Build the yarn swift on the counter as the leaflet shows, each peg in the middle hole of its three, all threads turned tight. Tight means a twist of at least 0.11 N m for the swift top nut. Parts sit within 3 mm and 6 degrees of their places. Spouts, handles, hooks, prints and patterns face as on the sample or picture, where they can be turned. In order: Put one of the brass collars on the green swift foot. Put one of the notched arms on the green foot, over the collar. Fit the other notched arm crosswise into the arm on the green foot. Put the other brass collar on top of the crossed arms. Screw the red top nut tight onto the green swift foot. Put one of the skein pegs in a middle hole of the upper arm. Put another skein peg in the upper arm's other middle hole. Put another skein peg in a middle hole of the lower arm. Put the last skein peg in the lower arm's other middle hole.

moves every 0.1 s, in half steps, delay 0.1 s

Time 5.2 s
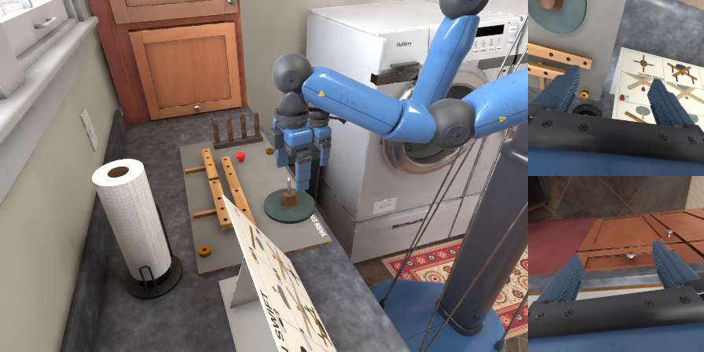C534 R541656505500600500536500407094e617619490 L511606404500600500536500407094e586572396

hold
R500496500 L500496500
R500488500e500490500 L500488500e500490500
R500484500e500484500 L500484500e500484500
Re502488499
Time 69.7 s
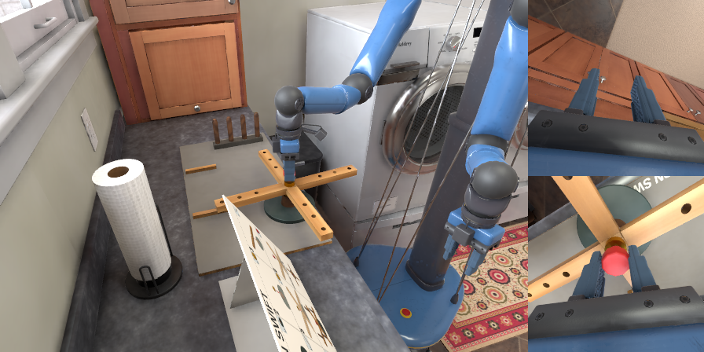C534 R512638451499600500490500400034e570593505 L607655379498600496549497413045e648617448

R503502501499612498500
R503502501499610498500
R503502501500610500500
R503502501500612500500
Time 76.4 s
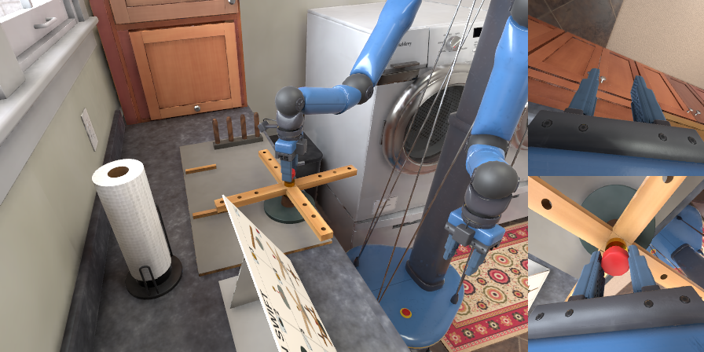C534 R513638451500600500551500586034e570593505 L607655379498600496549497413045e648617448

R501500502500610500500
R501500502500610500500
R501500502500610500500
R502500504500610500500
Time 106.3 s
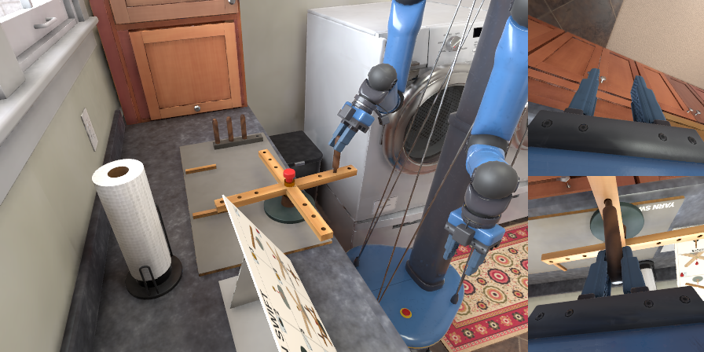C534 R547623464446582480535500406019e610616537 L607655379498600496549497413045e648617448

R508524502498498508500
R506528503497500506500
R504534503497500504500
R504538503499500503500
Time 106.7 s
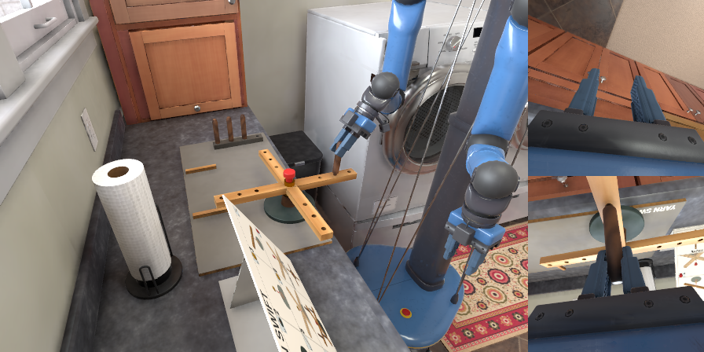C534 R548628464442578477535499406019e613617542 L607655379497600496549497413045e648617448

R503536501
R501528502
R498518501
R495508498
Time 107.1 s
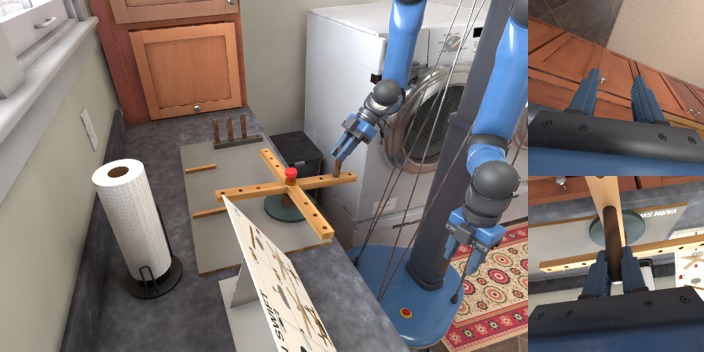C534 R549631465440576477535499407019e614617545 L608655379497600496549497413045e648617448

R490496498504500491500
R487484498506500486500
R489478497506500486500
R491476496505500488500
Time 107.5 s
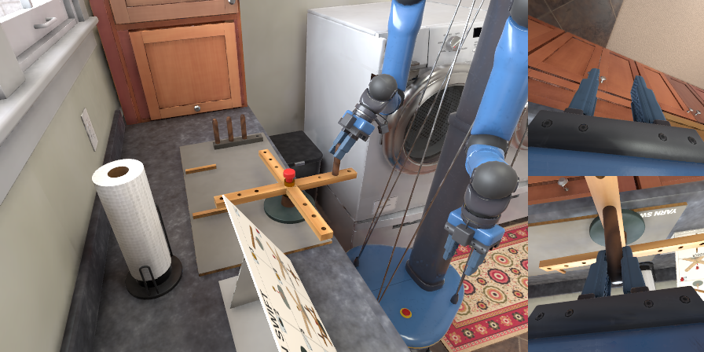C534 R547629464445581479536500407019e612617542 L607655379498600496549497413045e648617448

R494480497502500492500
R496488500
R498496501500500500500
hold
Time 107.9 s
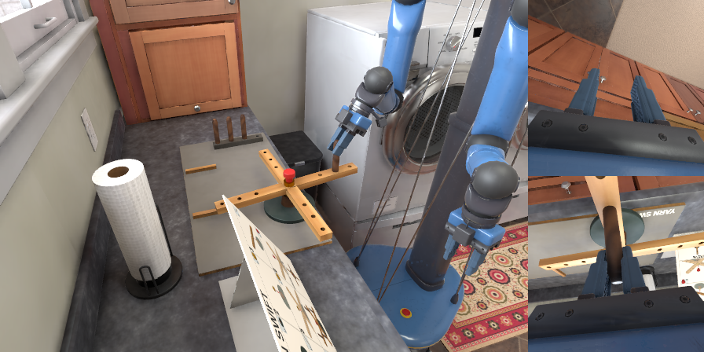C534 R546626464449584480536500407019e609616536 L607655379498600496549497413045e648617448

hold
R503504501499500503521
R504510503498500505500
R504510503
hold
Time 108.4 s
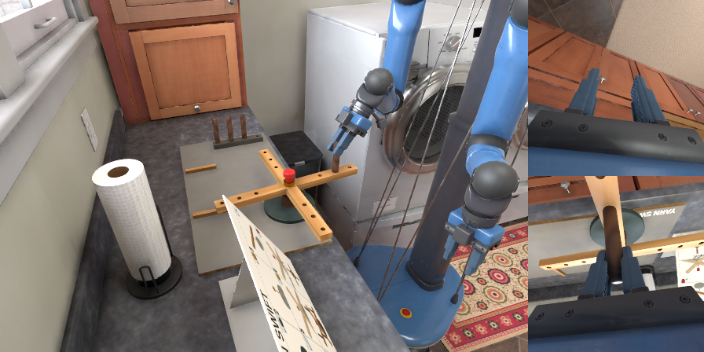C534 R547627464448583480536500407019e610616537 L607655379498600496549497413045e648617448

hold
hold
hold
hold
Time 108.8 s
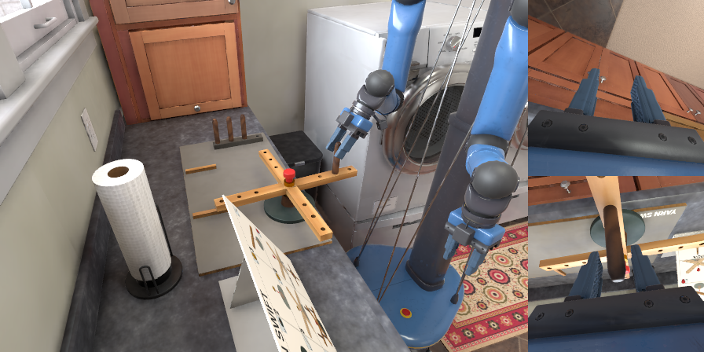C534 R547627464447583480536500407040e610617538 L607655379498600496549497413045e648617448

hold
R500484500
R498464501
R493440508
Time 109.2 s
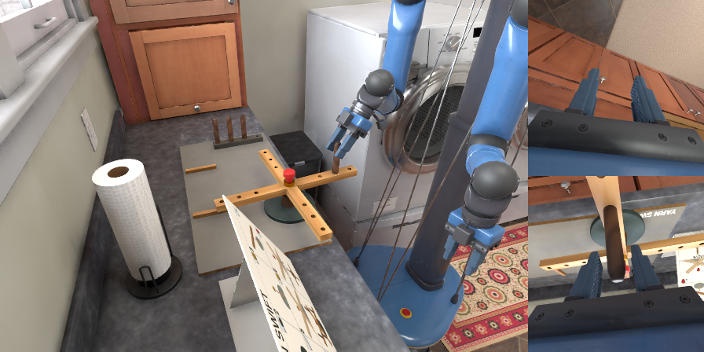C534 R547627464448583480536500407040e610616537 L607655379498600496549497413045e648617448

R483428520
R464442544
R445464568
R433484583
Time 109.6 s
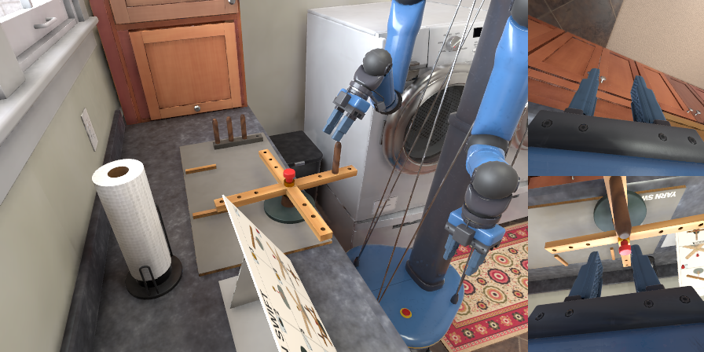C534 R544614467448583479536499407040e606616533 L607655379498600496549497413045e648617448

R431496588
R432504586
R433508583
R435514582
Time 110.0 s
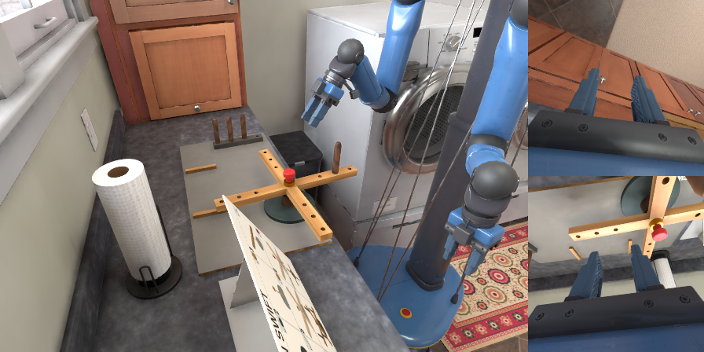C534 R530611485448583479536499407040e604616538 L607655379498600496549497413045e648617448

R434516580
R433518583501502502500
R433518583
R433520583
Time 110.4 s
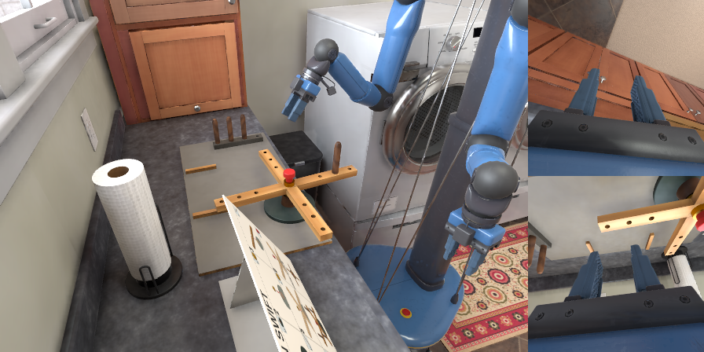C534 R513615505448583480536500407040e601616542 L607655379497600496549498413045e648617448

R433520583
R435520582
R434520580
R434520580
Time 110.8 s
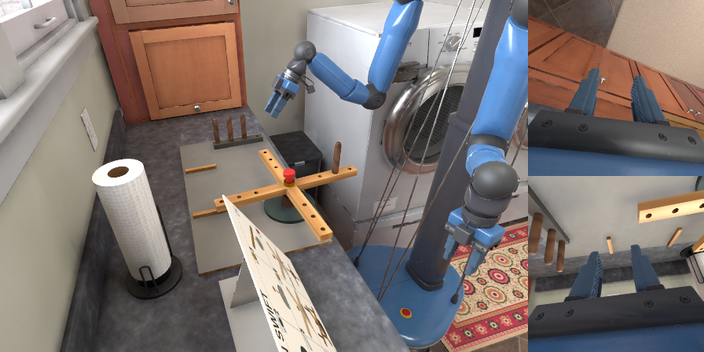C534 R499619524447583480535500406040e595615545 L607655379497600496549497413045e648617448

R435520582499500503500
R435522582
R434522580
R437520577
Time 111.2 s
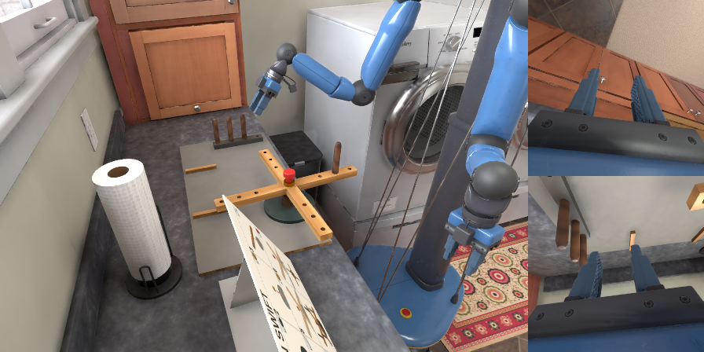C534 R484624542447582479536499407040e586612549 L607655379497600496549497413045e648617448

R444518570
R459518551
R474514532
R488506516
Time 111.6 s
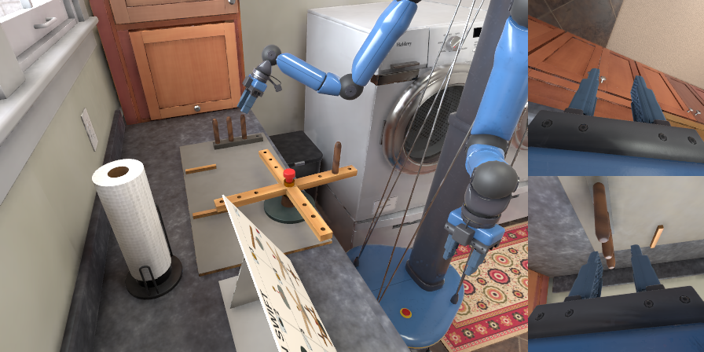C534 R472629557447582479536499407040e577608555 L607655379498600496549497413045e648617448

hold
hold
hold
R499512498
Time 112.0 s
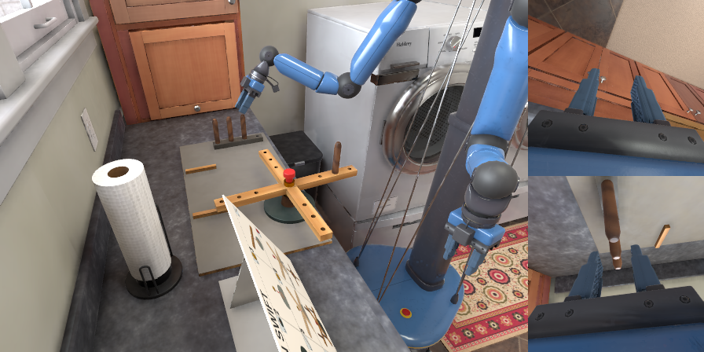C534 R470630559446582479535500406040e576608556 L607655379498600496549497413045e648617448

R499524498
R500534500
R500538500
R502540499
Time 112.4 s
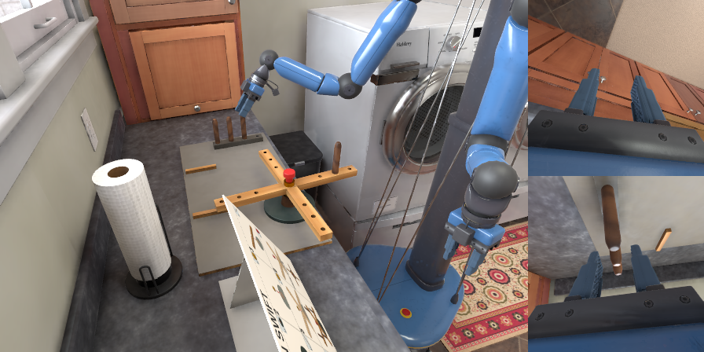C534 R470634559446582480535500407040e577608555 L607655379498600496549497413045e648617448

R502538499
R500532500
R500524500
R501514502
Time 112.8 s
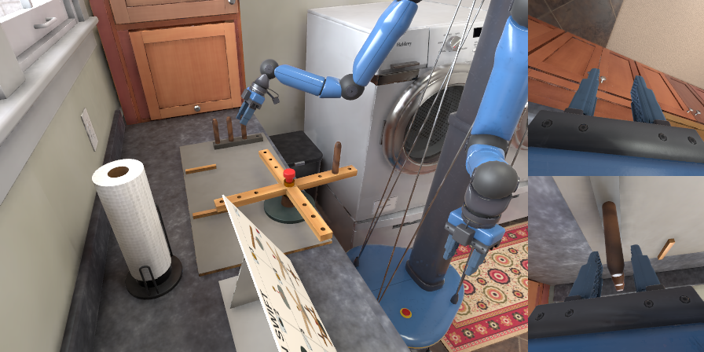C534 R470642559446582479535500407040e579609555 L607655379498600496549497413045e648617448

hold
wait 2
R502498499500500500460
hold
R500500500
